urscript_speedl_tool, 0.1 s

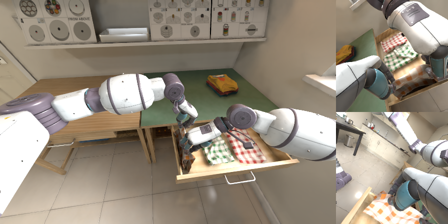R 98 487 233, -24 97 -3, -97 -24 -11, 0, tips 22 49 152, 29 70 155, 6 67 153. L 79 491 374, -23 97 -5, -95 -24 -21, 2, tips 22 -50 151, 29 -73 154, 6 -73 154. Base. Head -9 46. Camera 1324, 0 72 70, 100 0 0

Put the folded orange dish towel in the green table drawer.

speedl(in_tool([0.003, -0.032, 0.012, -0.09, 0.01, -0.09]), a=5) # right
rq_move(255) # right
set_thumb([0.000, 0.000, 0.000]) # right
set_index([0.000, 0.000, 0.000]) # right
set_middle([0.000, 0.000, 0.000]) # right
speedl(in_tool([-0.004, -0.034, 0.012, -0.08, -0.02, 0.00]), a=5) # left
rq_move(255) # left
set_thumb([0.000, 0.000, 0.000]) # left
set_index([0.000, 0.000, 0.000]) # left
set_middle([0.000, 0.000, 0.000]) # left
set_base([0.000, 0.000, 0.00])
set_head([0.00, 0.00])
